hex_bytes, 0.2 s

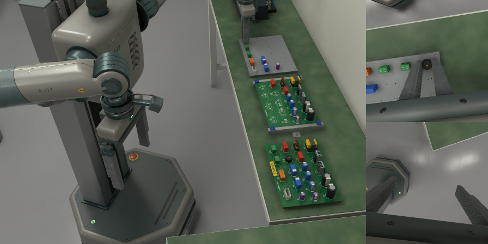R -177 772 685, 0 100 0, -37 0 -93, 128. L 182 1004 1534, 0 100 0, -8 0 100, 21. Base. Camera 1039, -5 69 72, 100 7 0

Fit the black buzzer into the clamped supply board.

8008008008008008000007DB6DA6EA800800800FFE800800800
